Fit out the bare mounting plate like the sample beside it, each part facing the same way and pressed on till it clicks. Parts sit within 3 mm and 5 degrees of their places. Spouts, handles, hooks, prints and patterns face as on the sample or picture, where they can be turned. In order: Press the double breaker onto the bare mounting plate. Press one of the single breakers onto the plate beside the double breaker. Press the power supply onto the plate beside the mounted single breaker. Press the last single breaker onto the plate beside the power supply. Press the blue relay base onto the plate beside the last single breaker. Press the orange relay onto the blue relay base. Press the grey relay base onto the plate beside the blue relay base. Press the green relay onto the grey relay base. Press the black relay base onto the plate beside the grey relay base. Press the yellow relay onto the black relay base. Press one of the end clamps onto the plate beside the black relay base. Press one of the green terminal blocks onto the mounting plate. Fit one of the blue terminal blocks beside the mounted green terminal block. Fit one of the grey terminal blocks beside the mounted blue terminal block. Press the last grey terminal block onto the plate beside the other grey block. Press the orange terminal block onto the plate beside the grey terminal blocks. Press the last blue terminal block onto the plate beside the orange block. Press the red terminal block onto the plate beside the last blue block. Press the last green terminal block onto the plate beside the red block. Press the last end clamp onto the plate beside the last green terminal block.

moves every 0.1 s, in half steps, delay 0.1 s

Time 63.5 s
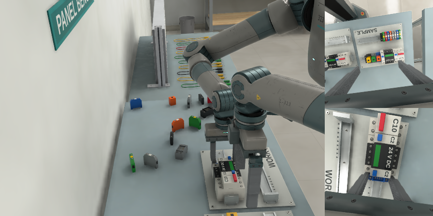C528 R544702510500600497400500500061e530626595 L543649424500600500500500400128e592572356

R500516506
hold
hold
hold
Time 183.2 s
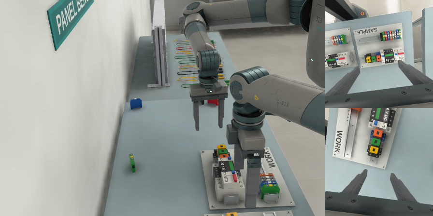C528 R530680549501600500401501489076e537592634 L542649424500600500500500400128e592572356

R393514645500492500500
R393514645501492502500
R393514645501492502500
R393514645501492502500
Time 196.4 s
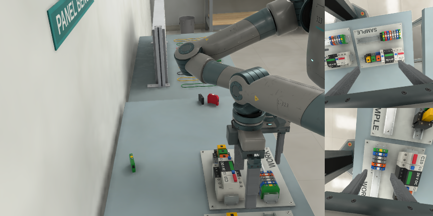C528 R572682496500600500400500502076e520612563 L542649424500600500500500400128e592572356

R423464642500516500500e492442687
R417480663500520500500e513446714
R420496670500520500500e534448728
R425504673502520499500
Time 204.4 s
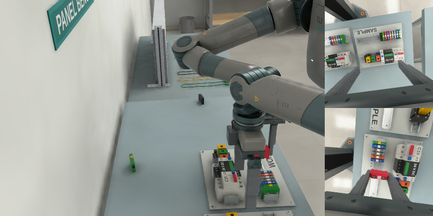C528 R574684498500600501400500501054e520614563 L542649423500600500500500400128e592571356

R509584495
R504566501
R503540501
hold
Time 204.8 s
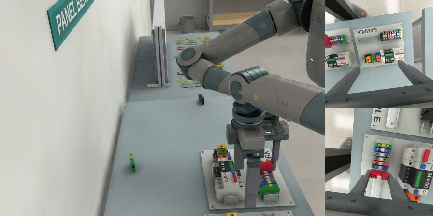C528 R575696498500600500400500500054e523621564 L542649424500600500500500400128e592571356

R503504501
hold
hold
hold
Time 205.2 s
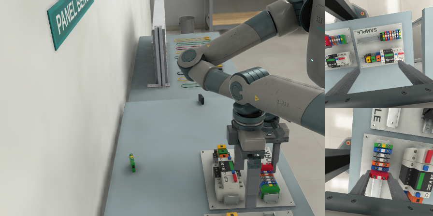C528 R575697497500600500400500500054e524622564 L542649424500600500500500400128e592572356

hold
R501498504
R500498506
hold
hold
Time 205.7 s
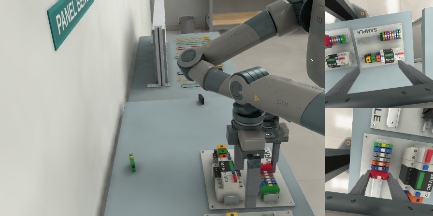C528 R574697498500600500400500500054e524622565 L542649424500600500500500400128e592572356

hold
hold
R503506495
R503514491
R503520491
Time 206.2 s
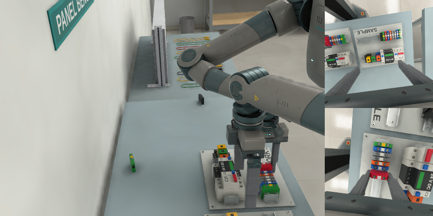C528 R575698497500600500400500500054e524622564 L542649424500600500500500400128e592572356

R502522493e503506495
R501522497
R502524499
R503532501
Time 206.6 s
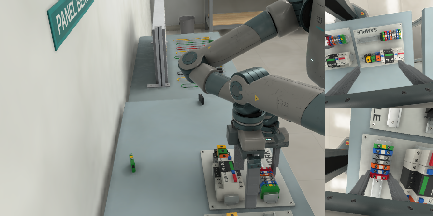C528 R575701496500600500400500500054e525624563 L542649424500600500500500400128e592571356

R501538504
R501540504
R501538504
R501524504
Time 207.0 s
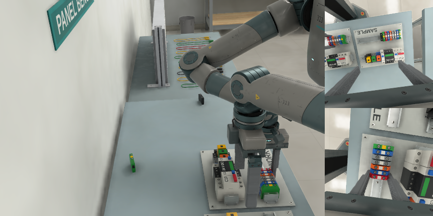C528 R575702496500600499400500500054e525624564 L543648424500600500500500400128e592571356

R501510504502500499500
R501506504
hold
hold
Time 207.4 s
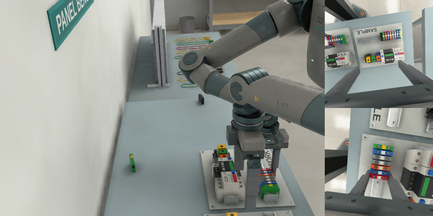C528 R575702496500600499400500500054e525624564 L542649424500600500500500400128e592572356

hold
hold
hold
R501504504502500499522
R501502504
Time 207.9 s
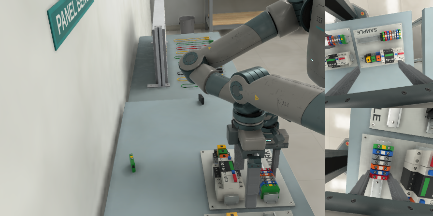C528 R575702496500600499400500500054e525624564 L542649424500600500500500400128e592572356

R503500503
R503490503
R503472503
R503452501
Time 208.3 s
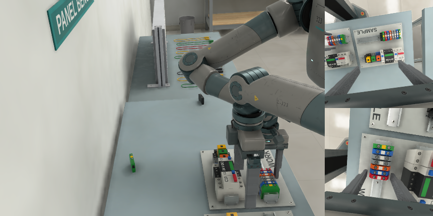C528 R575702496500600500400500500076e525624563 L542649424500600500500500400128e592571356

R503428501
R498412501500498500500e476442489
R485406507500492500500
R464408511500482500500
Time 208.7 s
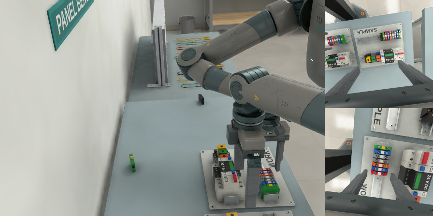C528 R574690496500600500400500500076e521616562 L542649424500600500500500400128e592571356

R425424522500466500500
R386444532500448500500
R353466538500434500500
R335482544500426500500
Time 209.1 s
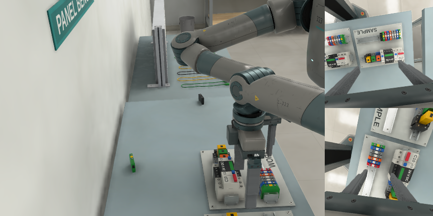C528 R562679499500600500402500480076e517602573 L542649424500600500500500400128e592571356

R327494544500424500500
R325502545500422500500e501440590
R325508545501420502500e504452572
R325512545501420502500e505462555
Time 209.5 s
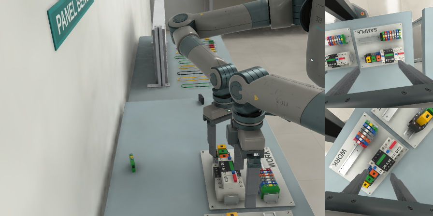C528 R535678506501600500419501442076e516591588 L542649424500600500500500400128e592572356

R325516545499420503500
R326520547498420501500
R326524547498420501500
R326526547499420503500
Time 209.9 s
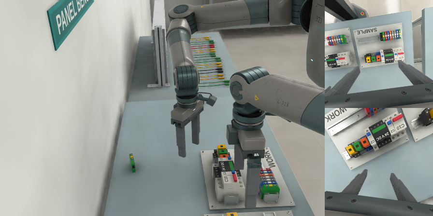C528 R506681513501600500451501413076e517588594 L542649424500600500500500400128e592571356

R325528545501420502500
R329528543501420502500
R337528541501424502500
R352528536499432503500
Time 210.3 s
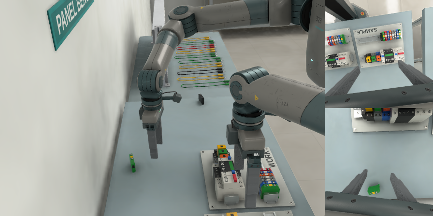C528 R478685520502600500493500400076e517591590 L542649424500600500500500400128e592571356

R389526529499448504500
R430522518499466504500
R467514508501482504500
R489508504501492502500
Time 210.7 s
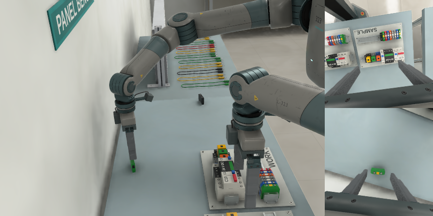C528 R460689525501600500521500402076e516595583 L542649424500600500500500400128e592571356

hold
R503500501
hold
hold
hold
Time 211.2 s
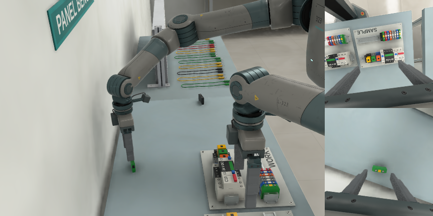C528 R459690525500600500523500403076e516595583 L542649424500600500500500400128e592571356

hold
R504498501
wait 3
R503516501
R501536502
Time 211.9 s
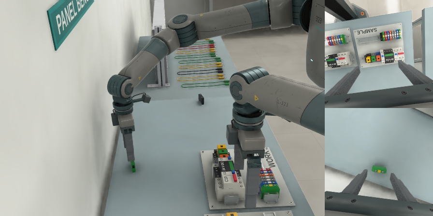C528 R460690525500600500523500403076e516595583 L542649424500600500500500400128e592571356

R503556501
R501562502
R503558501
R503544501
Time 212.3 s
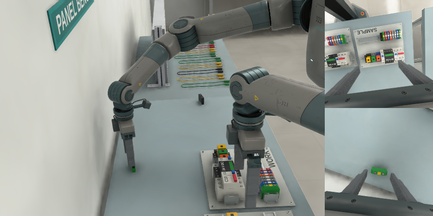C528 R459699525501600500523500403076e517601580 L542649424500600500500500400128e592571356

R503526501
hold
hold
hold
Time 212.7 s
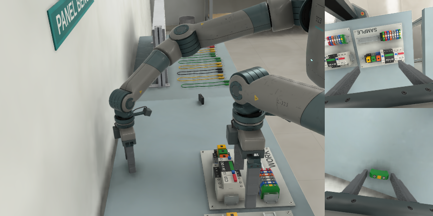C528 R459704525500600500523500403076e518604579 L542649424500600500500500400128e592571356

R503498501500500500460
R503498501500500500460
R503498501500500500460
R503498503500500500490
R503496503500500500490
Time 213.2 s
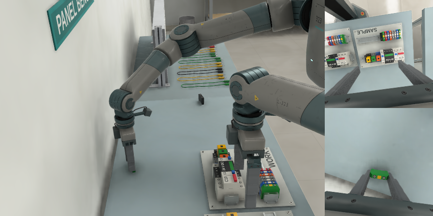C528 R459704525500600500523500403054e518604578 L542649424500600500500500400128e592571356

R505478503500502500490
R511458501500504500500
R536440495501516502500
R570432488500530500500e496448547
R610432482500548500500
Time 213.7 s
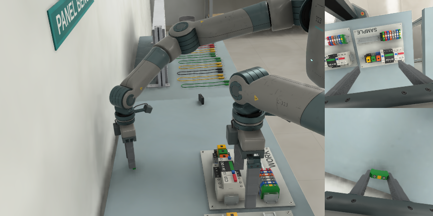C528 R462698524500600501518501402054e517598584 L542649424500600500500500400128e592571356

R641430474497560499500
R663432472499570498500
R676432467499576498500
R681432468499580498500
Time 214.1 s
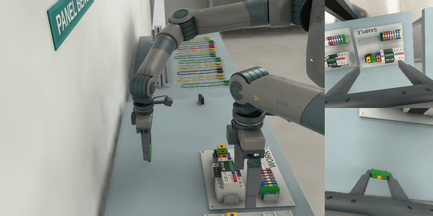C528 R483687520499600500486500401054e518590594 L542649424500600500500500400128e592571356

R682436466499580498500
R683442467499580498500e497482499
R683452467499580496500e495490483
R683466467499582498500
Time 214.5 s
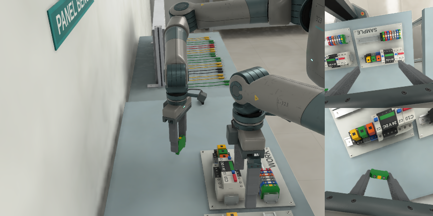C528 R512677514499600500445499417054e517586595 L542649424500600500500500400128e592572356

R683478467499582498500
R682490466499580498500
R680498466499580498500
R678510467499580498500
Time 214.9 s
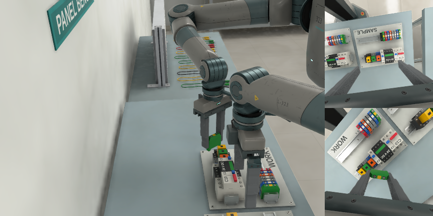C528 R540674508499600500414499449054e516591586 L542649424500600500500500400128e592572356

R674522468499578498500e506584387
R655542472499568498500e515596395
R626560479499556498500e523598415
R582576487500538500500
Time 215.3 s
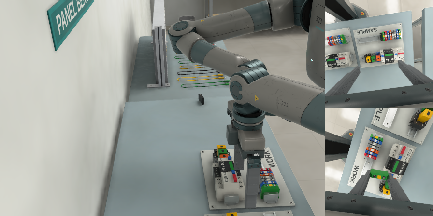C528 R567678503500600501401500487054e517605568 L542649424500600500500500400128e592572356

R547586496498522501500
R519586500
R507580502
R501556504
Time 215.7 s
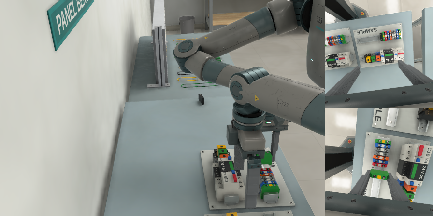C528 R575692501500600500400500500054e522618566 L542649424500600500500500400128e592572356

R501530502
hold
hold
hold
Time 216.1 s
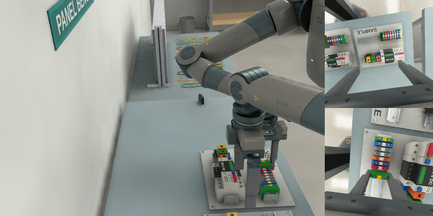C528 R575697501500600500400500500054e523620567 L542649424500600500500500400128e592572356

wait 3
R501498502
hold
hold
R501506497
R502512493
R503518491
